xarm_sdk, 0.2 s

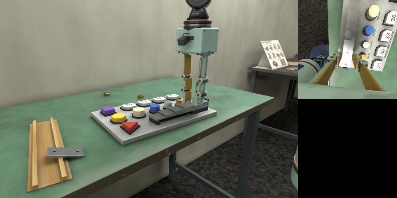R 323 -412 926, -1 0 -100, -5 -100 0, 44. Base. Camera 891 67 1153, -58 -76 -31, -79 61 0
arm.set_servo_cartesian([323.5, -411.7, 925.6, 179.9, 0.5, -3.1])
arm.set_gripper_position(210)
base.move(0.0, 0.0, 0.0)

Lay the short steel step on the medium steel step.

arm.set_servo_cartesian([323.5, -411.9, 925.7, 180.2, 0.9, -3.0])
arm.set_gripper_position(318)
